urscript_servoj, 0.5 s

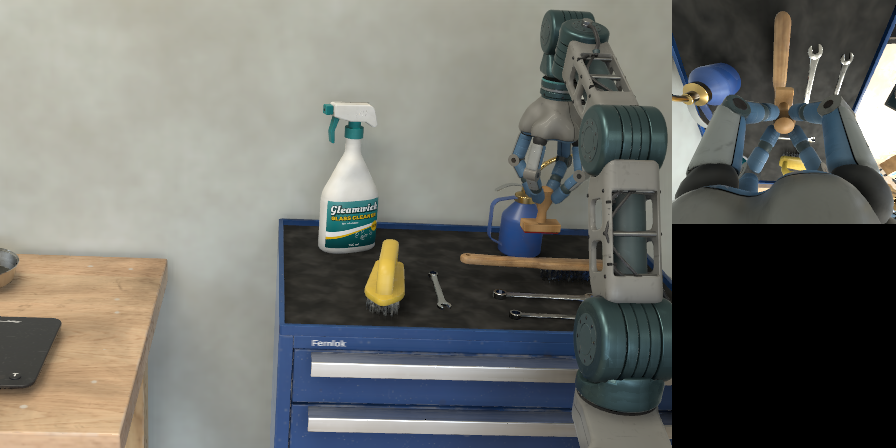R joints 98 -12 18 59 2 103 -138, 58 -549 165, 1 1 -100, 65 76 1, 24, tips 0 -22 155, 22 0 155, 0 21 155, -21 0 155. Torso joints 538. Camera 517 993 666, -7 -94 -35, -100 5 6
servoj([1.7180, -0.2060, 0.3155, 1.0336, 0.0365, 1.7995, -2.4095])
rq_move(217)
set_thumb([0.000, -0.022, 0.155])
set_index([0.022, 0.000, 0.155])
set_middle([0.000, 0.021, 0.155])
set_ring([-0.021, 0.000, 0.155])
set_torso([0.538])

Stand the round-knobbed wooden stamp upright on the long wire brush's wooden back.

servoj([1.7779, -0.1975, 0.3209, 1.1676, 0.0468, 1.6517, -2.4745])
rq_move(241)
set_thumb([0.000, -0.003, 0.145])
set_index([-0.007, 0.000, 0.137])
set_middle([0.000, -0.008, 0.137])
set_ring([0.009, 0.000, 0.137])
